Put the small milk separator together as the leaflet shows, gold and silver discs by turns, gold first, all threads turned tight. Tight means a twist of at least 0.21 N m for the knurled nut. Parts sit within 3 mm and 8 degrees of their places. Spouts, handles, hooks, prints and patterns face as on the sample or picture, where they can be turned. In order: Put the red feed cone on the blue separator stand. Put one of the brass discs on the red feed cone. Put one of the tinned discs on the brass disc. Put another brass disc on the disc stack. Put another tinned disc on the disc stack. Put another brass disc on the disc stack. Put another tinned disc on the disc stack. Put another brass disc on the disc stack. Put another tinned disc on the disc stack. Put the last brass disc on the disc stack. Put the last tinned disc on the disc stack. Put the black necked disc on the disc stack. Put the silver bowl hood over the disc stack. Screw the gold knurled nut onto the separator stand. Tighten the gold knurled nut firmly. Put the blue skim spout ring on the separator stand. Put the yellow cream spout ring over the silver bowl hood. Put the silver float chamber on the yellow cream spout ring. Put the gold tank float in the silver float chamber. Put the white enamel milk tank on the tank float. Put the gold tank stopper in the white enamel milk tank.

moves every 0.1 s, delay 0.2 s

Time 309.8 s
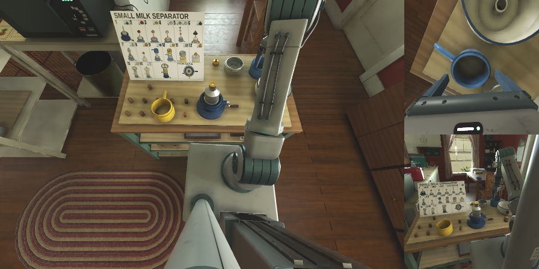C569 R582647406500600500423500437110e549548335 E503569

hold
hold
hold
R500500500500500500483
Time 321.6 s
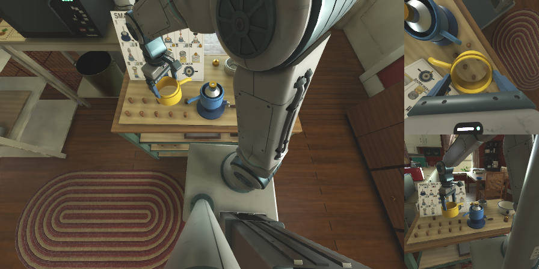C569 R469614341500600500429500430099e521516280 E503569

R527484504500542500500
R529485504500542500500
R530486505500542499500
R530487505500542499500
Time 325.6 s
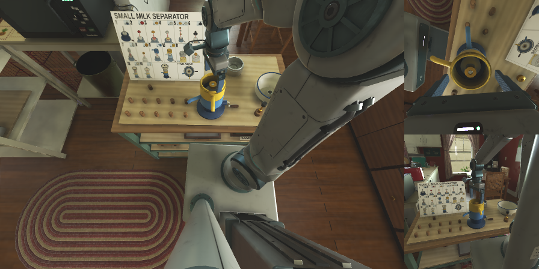C569 R512613349500600500463500593109e534514275 E503569

R526508547500481500500
R527513547500481500500
R526516547500480500500
R525519546500480500500
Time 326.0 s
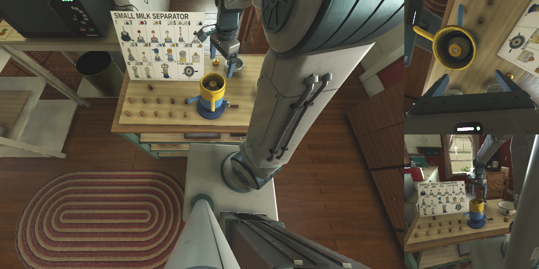C569 R522614368500600500442500582109e527518291 E503569

R525521545501480500500
R525523544501480500500
R524525543500480500500
R523529541500480500500
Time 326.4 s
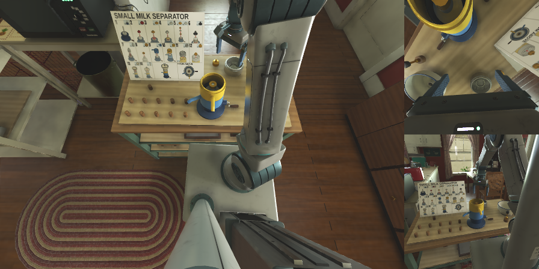C569 R533622387500600500422500562109e526527310 E503569

R522532539501480500500
R520536536501480500500
R517539531500482500500
R512538522500487500500
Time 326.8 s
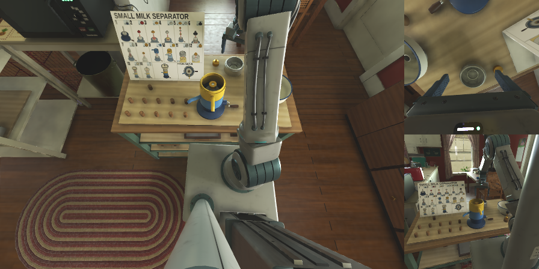C569 R542635404500600500407500537109e531540327 E503569

R506532512501493500500
R502518504501497500500
R500506501
hold
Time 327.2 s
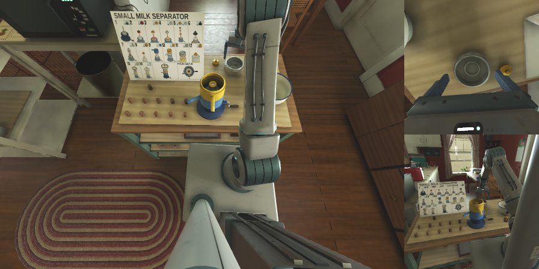C569 R547649412500600499402500522109e534549336 E503569

hold
hold
R500508501
R499515501
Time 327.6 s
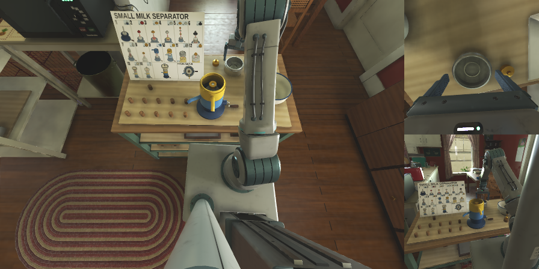C569 R547650412500600500402500521109e534548335 E503569

R499514501
R500506501
hold
hold
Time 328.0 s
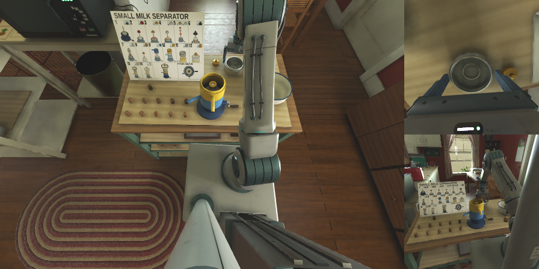C569 R546654412500600500402500521109e534551337 E503569

R500500499500500500483
hold
R500500500
hold
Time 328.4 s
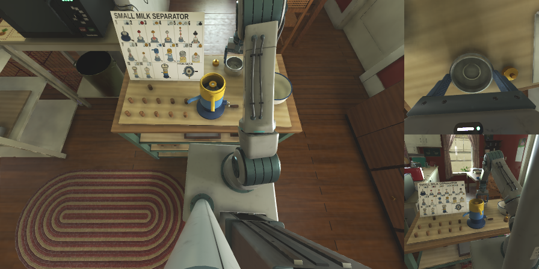C569 R546655412500600500402500521099e534551337 E503569

R500500500500500500492
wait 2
R500485499
R499469498
R497454495501499500500
R494449490500498500500
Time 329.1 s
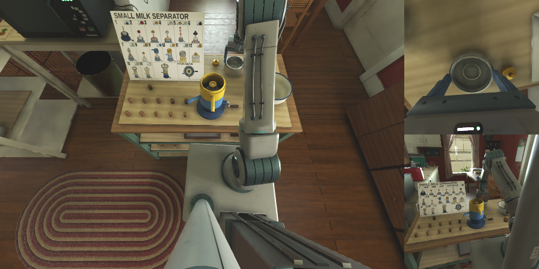C569 R546647411500600500402500521099e534548335 E503569

R491448484500496500500
R489451479500494500500
R487455474500493500500
R484458470499493500500
